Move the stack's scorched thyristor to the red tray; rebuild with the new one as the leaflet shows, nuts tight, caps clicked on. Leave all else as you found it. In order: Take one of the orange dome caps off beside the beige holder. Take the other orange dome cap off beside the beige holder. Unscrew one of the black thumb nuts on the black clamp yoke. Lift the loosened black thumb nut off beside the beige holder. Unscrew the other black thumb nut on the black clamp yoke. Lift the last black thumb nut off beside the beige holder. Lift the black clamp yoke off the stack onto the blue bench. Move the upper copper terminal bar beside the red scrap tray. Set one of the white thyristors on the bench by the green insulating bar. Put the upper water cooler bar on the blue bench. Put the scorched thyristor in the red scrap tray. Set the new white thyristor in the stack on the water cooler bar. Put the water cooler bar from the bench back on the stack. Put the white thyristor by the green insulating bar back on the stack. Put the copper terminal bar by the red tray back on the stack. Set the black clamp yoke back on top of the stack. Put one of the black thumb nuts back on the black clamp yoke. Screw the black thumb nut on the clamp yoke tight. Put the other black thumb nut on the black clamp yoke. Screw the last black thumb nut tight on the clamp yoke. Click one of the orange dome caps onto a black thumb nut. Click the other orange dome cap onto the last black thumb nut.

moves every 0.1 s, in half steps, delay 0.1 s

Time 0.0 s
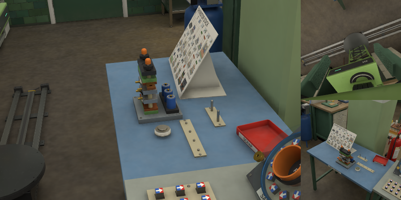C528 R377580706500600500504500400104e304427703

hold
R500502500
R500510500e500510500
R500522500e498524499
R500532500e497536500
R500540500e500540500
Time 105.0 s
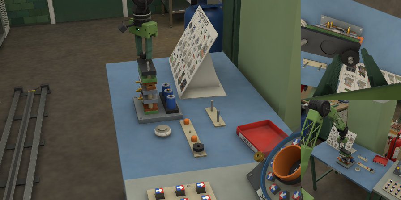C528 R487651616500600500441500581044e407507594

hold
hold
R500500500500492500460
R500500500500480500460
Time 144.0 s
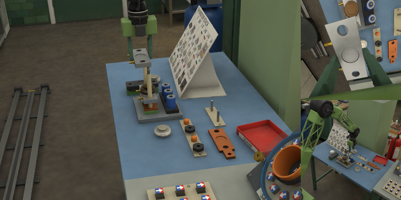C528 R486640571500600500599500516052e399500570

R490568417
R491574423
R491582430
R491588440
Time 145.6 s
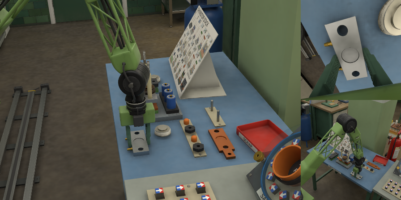C528 R482700543500600500599500516052e437530550

hold
R500502500500500500516
hold
hold
hold
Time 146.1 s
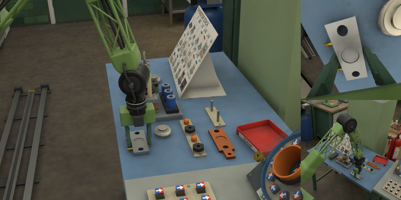C528 R482700543500600500599500516064e437530550

R500494500
R500476500
R499452504500504500500
R501426520500512500500
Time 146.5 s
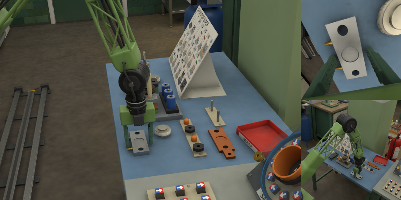C528 R482698543500600500599500516068e436529550

R505412538500518500500
R508408552500522500500
R508412562500524500500
R509416570500524500500
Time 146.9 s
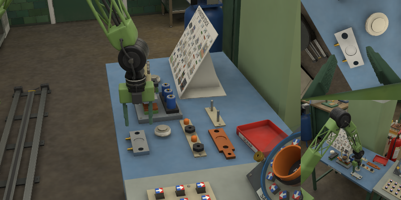C528 R483680550500600500600500504068e424518557

R509420575500522500500
R510424576502522501500
R511424579502522501500
R511428581500524500500
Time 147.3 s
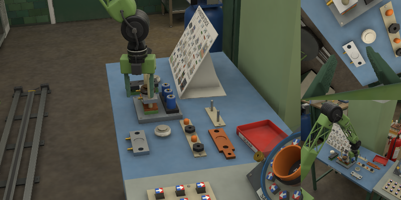C528 R485662566500600499599500486068e413509568

R510432586500524500500
R512434587502522501500
R510438586502522501500
R510448586500522500500
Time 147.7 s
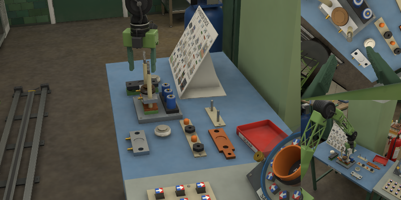C528 R487647584500600499595500469068e404503577

R511462581500520500500
R508488562500514500500
R505518538500510500500
R503552517
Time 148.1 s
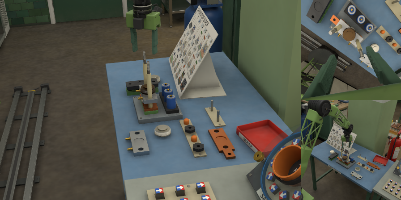C528 R489640602500600499589500455068e402503586

R501576506
R500592500
R500592500
R500576500
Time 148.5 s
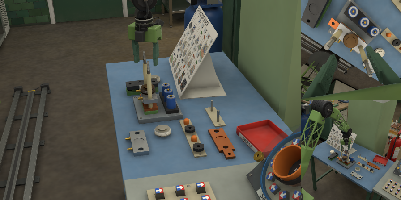C528 R489654603500600499589500454068e410508588

R500554500
R498526499
hold
hold
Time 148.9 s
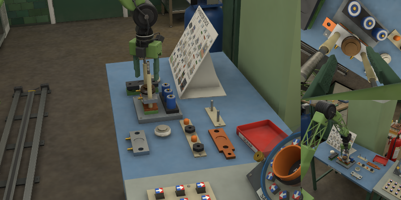C528 R489666603500600499589500454068e418514589

hold
R500516500503500500500
R500532500
R503548500
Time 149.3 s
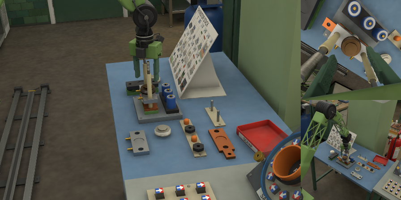C528 R489667603500600500589500454068e418514589

R500552500
R500544500
R500530500
R500514500
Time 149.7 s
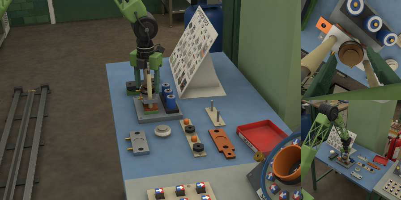C528 R489678603500600500589500454068e425519590

hold
hold
hold
R500500500500502500460
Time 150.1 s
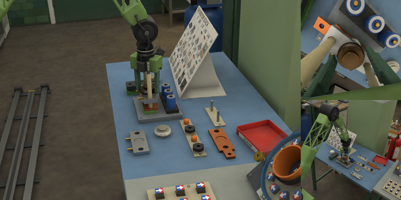C528 R489679603500600500589500454068e426520591

R500500500500502500460
R500500500500500500460
R500500500500500500460
R500500500500500500490
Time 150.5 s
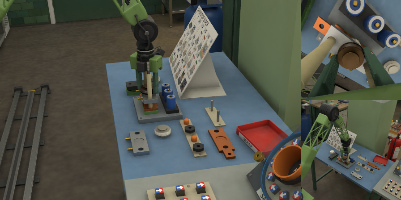C528 R489679603500600500588500453055e426520591

R500500500500500500490
R499488502500500500490
R499464502
R500434500
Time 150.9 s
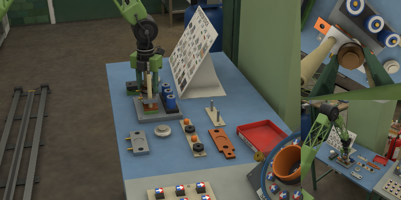C528 R489676603500600500588500453054e424519590

R500408500
R500394500
R500390500
R500394500
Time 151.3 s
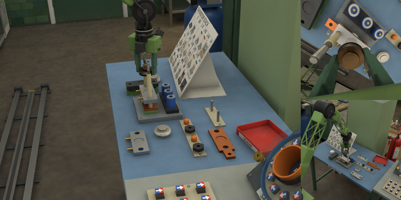C528 R489658603500600500588500453054e414511588

R500400500
R504418498
R513444492
R531474480500502500500
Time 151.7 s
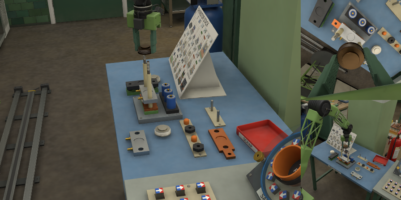C528 R490637603500600500588500453054e401502585

R555500463500504500500
R573520451500504500500
R584530447500506500500
R585532445500506500500
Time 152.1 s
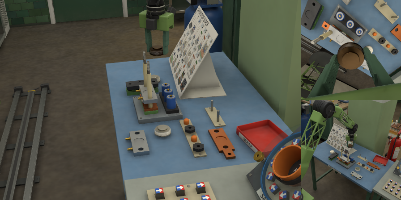C528 R505640593500600501587501450054e412509581

R586536443500506500500
R585540442500506497500
R584540444500506497500
R584542444498506499500
